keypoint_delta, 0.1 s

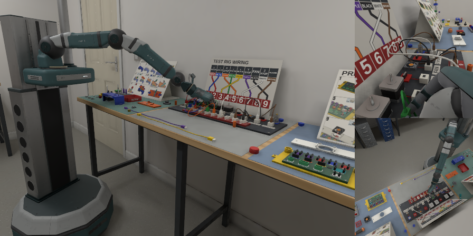R 195 252 1146, 50 72 49, 69 1 -72, 2, tips 16 35 125, 16 59 126, 6 45 63. Base. Camera 297, 1 27 96, 100 -3 0

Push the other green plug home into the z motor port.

R500511500500500497494500503t502528488i506472487m500500500
